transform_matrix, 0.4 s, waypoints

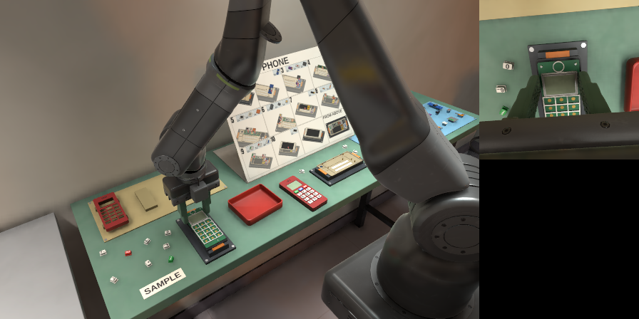R 455 250 44, 8 0 -100, 3 -100 1, 45. Base. Camera -87 442 594, 70 -41 -58, -53 -85 -4
matrix: 0.997 0.030 0.077 0.455 0.030 -1.000 -0.003 0.250 0.077 0.005 -0.997 0.044; gripper: 0.045
base: 0.000 0.000 0.000

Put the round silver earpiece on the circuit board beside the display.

matrix: 0.997 0.029 0.078 0.463 0.030 -1.000 -0.004 0.244 0.078 0.006 -0.997 0.057
